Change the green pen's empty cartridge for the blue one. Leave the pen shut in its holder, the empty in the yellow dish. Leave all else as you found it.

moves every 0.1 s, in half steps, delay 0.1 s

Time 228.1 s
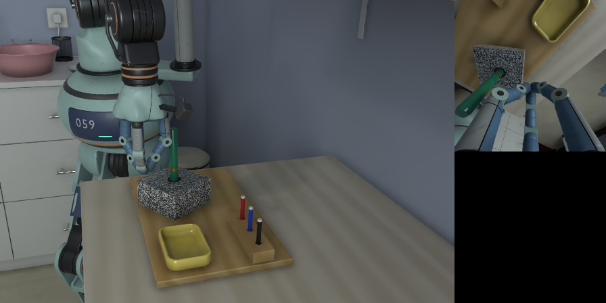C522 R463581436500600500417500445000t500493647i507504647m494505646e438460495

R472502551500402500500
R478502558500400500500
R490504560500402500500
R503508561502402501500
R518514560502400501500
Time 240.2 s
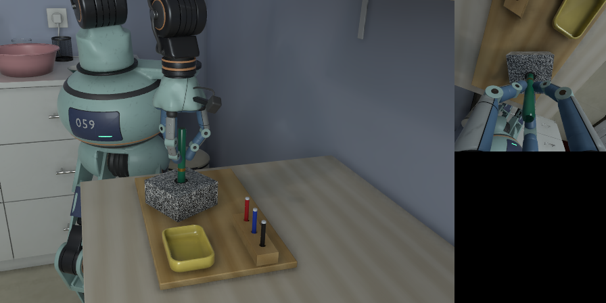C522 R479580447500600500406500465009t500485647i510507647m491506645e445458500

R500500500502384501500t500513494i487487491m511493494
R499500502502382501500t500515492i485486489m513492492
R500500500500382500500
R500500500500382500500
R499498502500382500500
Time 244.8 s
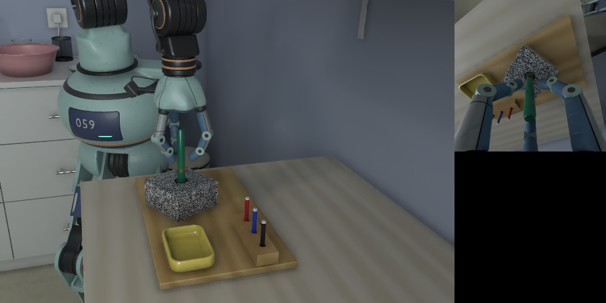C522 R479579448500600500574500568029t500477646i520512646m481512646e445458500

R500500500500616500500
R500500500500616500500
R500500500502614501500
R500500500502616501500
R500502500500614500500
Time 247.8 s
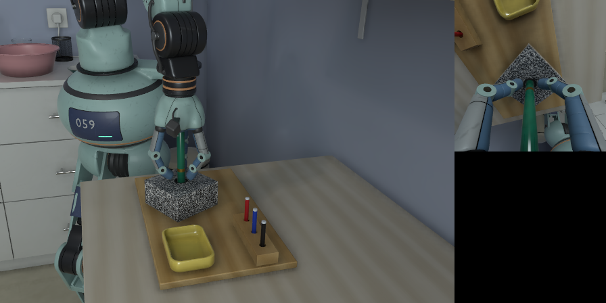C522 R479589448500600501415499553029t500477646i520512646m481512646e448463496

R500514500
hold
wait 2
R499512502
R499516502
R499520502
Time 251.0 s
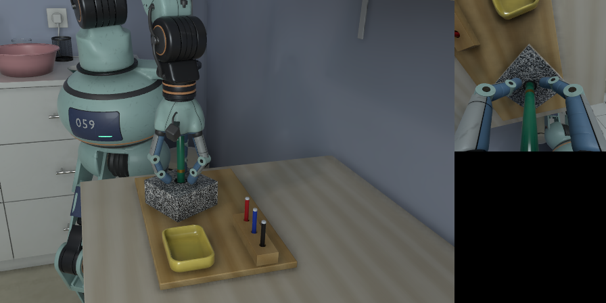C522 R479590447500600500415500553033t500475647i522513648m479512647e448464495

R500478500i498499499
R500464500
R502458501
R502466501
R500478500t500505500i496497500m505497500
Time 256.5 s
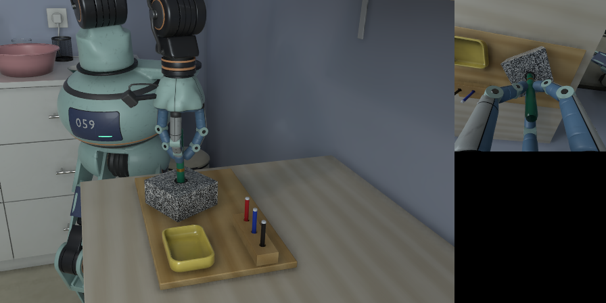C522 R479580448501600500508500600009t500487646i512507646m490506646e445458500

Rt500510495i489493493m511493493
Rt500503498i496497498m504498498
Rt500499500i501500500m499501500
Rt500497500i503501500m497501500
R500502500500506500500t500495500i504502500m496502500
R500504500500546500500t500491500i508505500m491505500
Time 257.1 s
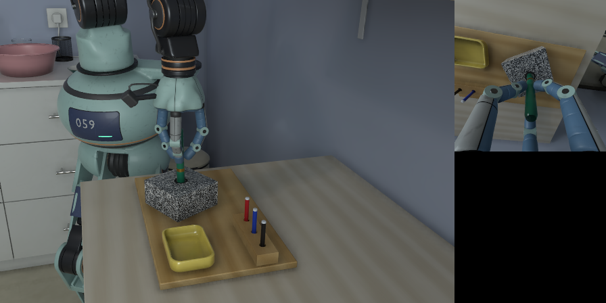C522 R479580447501600500508500600013t500485646i514508646m488507647e445458500

R500506500500592500500t500493500i505504500m493505500
R500506500502610501500i503502500m495503500
R500506500502614501500
R500506500500614500500
R500506500500614500500
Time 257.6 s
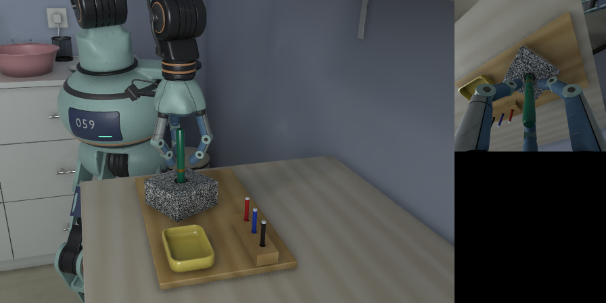C522 R479581447500600500576500565030t500477646i520511646m480511647e446459499

R500506500500616500500
R500506500500614500500
R500506500500616500500
R500506500500616500500
R500506500500616500500
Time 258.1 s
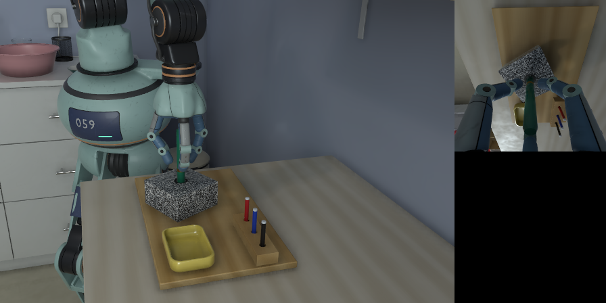C522 R479583447500600500593500464030t500477646i520511646m480511647e446460499

R500506500502614501500
R500506500500612500500
R500506500500614500500
R500506500500616500500
R500506500500614500500
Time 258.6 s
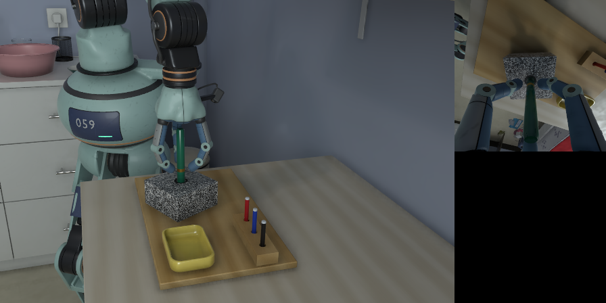C522 R480584447500600500511500401030t500477646i520511646m480511647e447461498

R500506500500614500500
R500506500500614500500
R500506500500614500500
R500506500500614500500
R500506500500614500500
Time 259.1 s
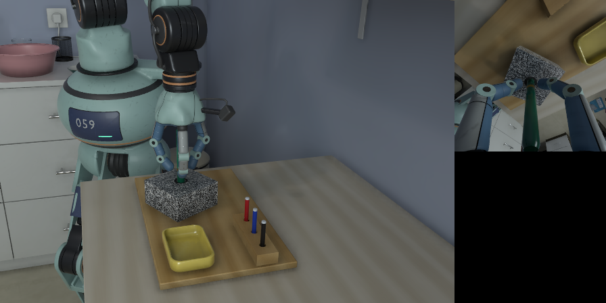C522 R480586447500600500418500443030t500477646i520511646m480511647e447462497

R500506500500616500500
R500506500500616500500
R500506500500606500500
R500504500500566500500
hold
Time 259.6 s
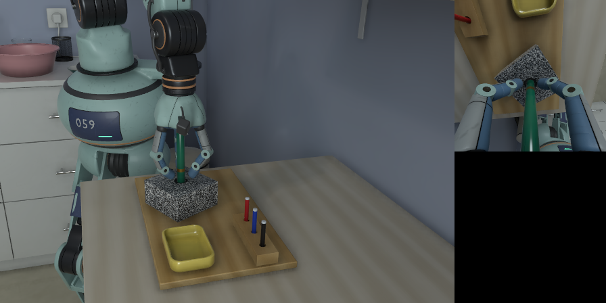C522 R480588447501600500411500545030t500477646i520511646m480511647e447462496

R500500500500504500500
hold
hold
R500490500
R500476500
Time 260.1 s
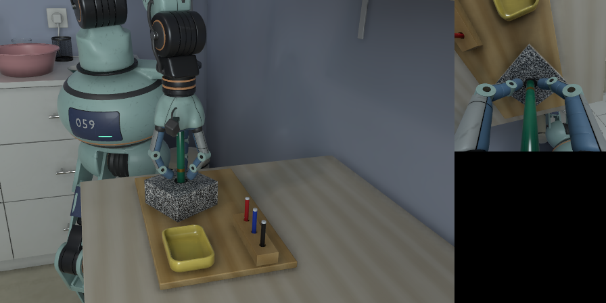C522 R480588447501600500416500554030t500477646i520511646m480511647e447462496

R500458500
R500444500
R500436500
R500432500
R500432500
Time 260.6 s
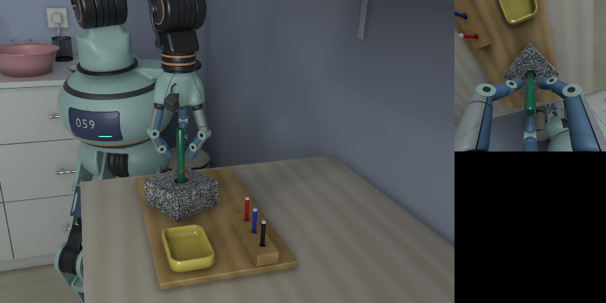C522 R479576447501600500416501554030t500477646i520511646m480511647e444456502

R500438500
R500454500
R500472500t500504500i496498500m504498500
R501488498
R501496498499498502500t500504500m504498500
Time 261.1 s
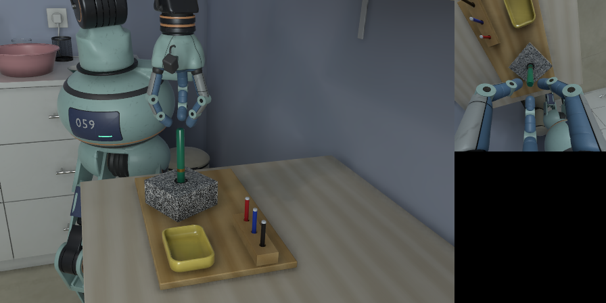C522 R479562448501600500416501554028t500478646i519511646m480511647e441450507

Rt500504500i496498500m505498500
Rt500504500i496498500m504498500
Rt500504500i496498500m505497500
Rt500504500i496498500m505497500
Rt500504500i496498500m505497500
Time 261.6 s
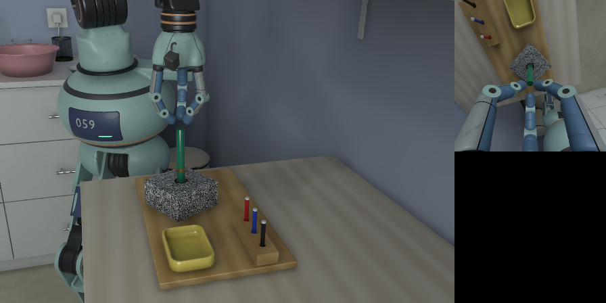C522 R479561447500600500415500553014t500484646i513508646m487508647e441450508

Rt500504500i496498500m505497499
Rt500504500i496497500m505497499
Rt500504500i496497500m504497500
Rt500504500i496497500m503498500
Rt500505500i495498500m503498500
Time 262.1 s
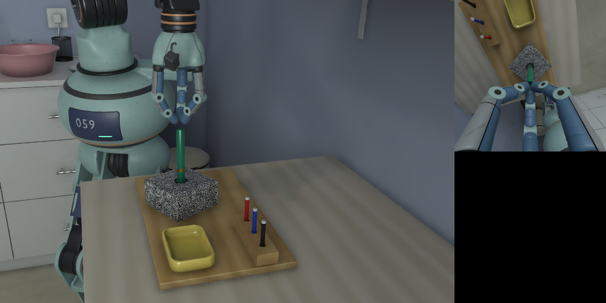C522 R479561447500600500415500553001t500491646i508504647m494504647e441450508

Rt500501500i497499499m503499499
Rt500504497i493496496m507496496
R500502500t500505497i493496496
R500506500
R500510500
R499514502
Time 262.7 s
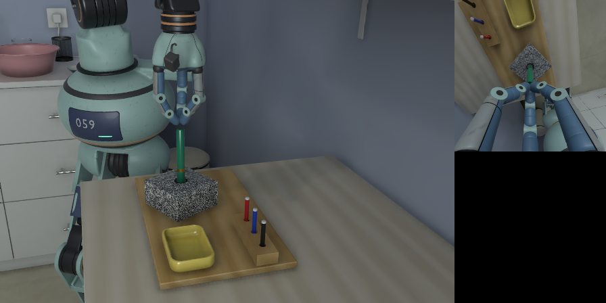C522 R479562447500600500415500553000t500492647i507503647m494503647e441451507

R499516502t500505498
R500516500
R500514500
Rt500507497i491495495m510494495
hold
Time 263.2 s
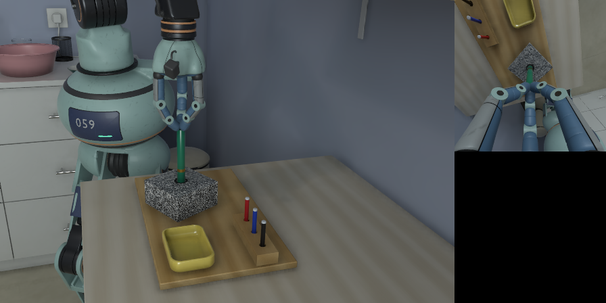C522 R479564447500600499415500553000t500492647i507503647m494503647e442451506

hold
R500516500m510495495
R500520500
R500524500
R500528500
R499530502502500501500
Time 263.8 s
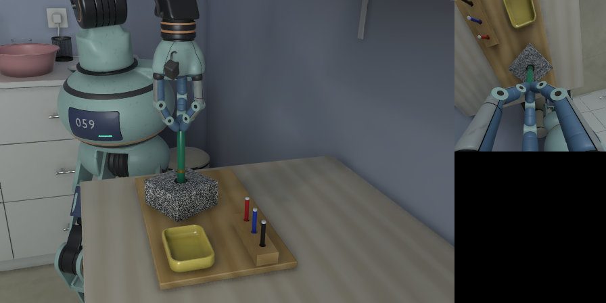C522 R479565447500600499415501553000t500492647i507503647m494503647e442452506

R499536502
R499538502
R499542502
hold
R500542500
hold
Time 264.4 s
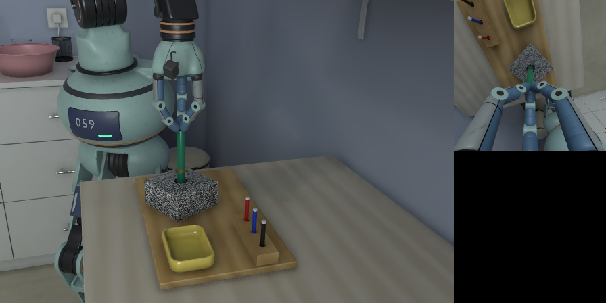C522 R479565447501600498415502553000t500492647i507503647m494503647e442452506

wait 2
R499534502
R499526502
R500512500i490495495
R500500500
R500492500
R500486500
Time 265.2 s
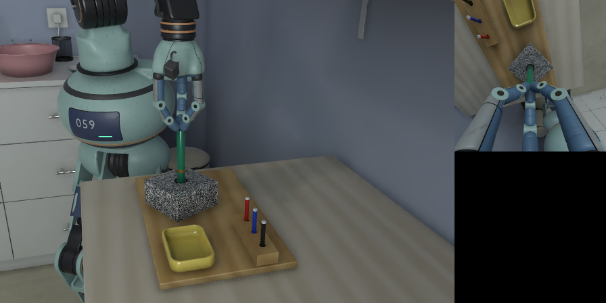C522 R479564448500600500415500553000t500492647i507503647m495503647e442452506

R500488500t500501498i496498497m504498497
Rt500492499i506504498m493504498
Rt500486499i512508499m486508499
Rt500487500i512508500
hold
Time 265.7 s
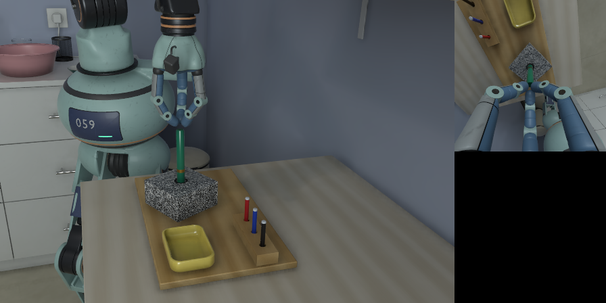C522 R479562447500600500415500553011t500485646i511506646m489506646e441451507

hold
Rm498501500
hold
hold
R500510500
R500522500
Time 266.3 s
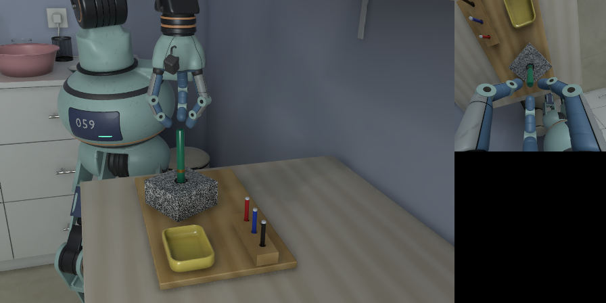C522 R479562447500600500415500553029t500477646i520512646m480511646e442451507

R500538500
R501550503
R501556503
R500554500
R500542500
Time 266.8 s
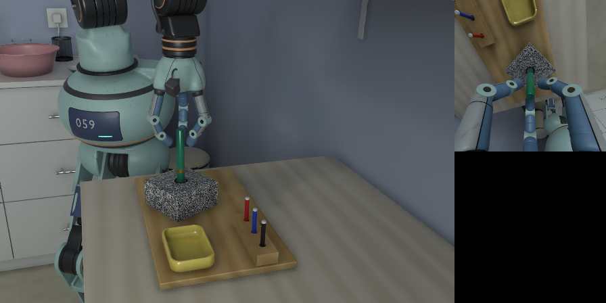C522 R480573448500600500415500553030t500477646i520512646m480511646e444455503

R500528500
hold
R500504500
hold
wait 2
R500500500500498500500t500504500i496498500m504498500
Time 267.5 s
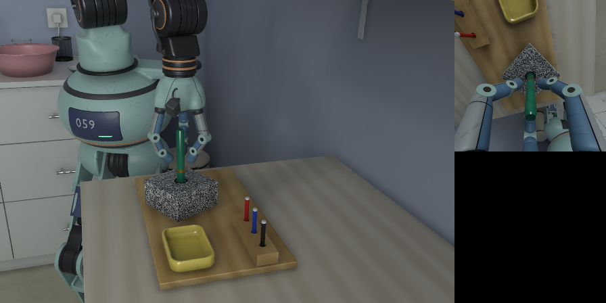C522 R480580448500600500415500553030t500477646i520512646m480511646e446458500

hold
Rt500504500i496497500m504498500
Rt500504500i496497500m504498500
Rt500504500i496497500m504498500
Rt500504500i496498500m504497500
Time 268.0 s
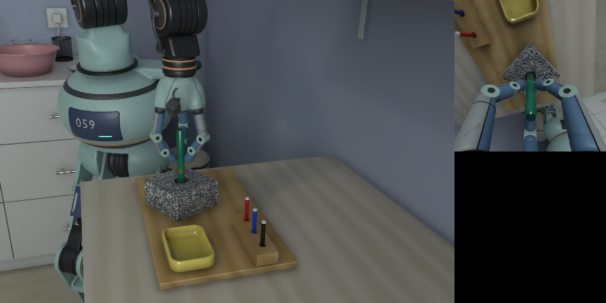C522 R480580448500600500415500552018t500483646i515508647m485509647e446458500

Rt500504500i496498500m504497500
Rt500504500i495498500m504497500
Rt500502499i496498498m504498498
Rt500506496i490494494m510495494
R498502499500498500500t500511494i485491490m515491490
R498500499500484500500t500512494i484491490m516491490
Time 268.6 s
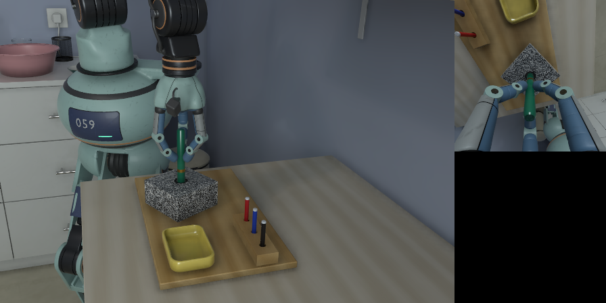C522 R480580448500600500415500552011t500486646i511507647m488506647e446458500

R500500500501470498500t500512494
R500500500501464498500m515492491
R500500500500466500500i485491491
R500500500500480500500
R500500500500492500500
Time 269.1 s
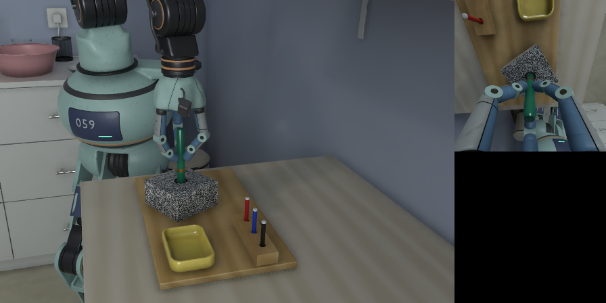C522 R479580447501600500404500530009t500487646i511506646m489506646e445458500

hold
hold
R502502501500456500500
R502504501500412500500
R500506500500396500500
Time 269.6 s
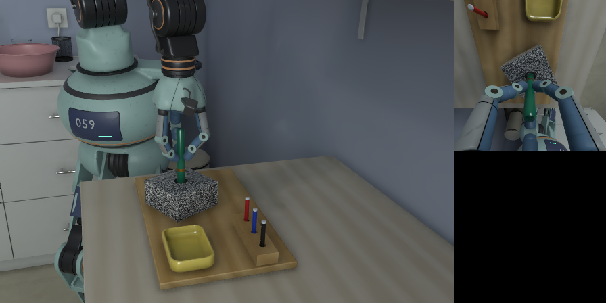C522 R479580447500600500401500513009t500487646i511506646m489506646e445458500

R500506500500402500500
R500506500500438500500
hold
hold
hold
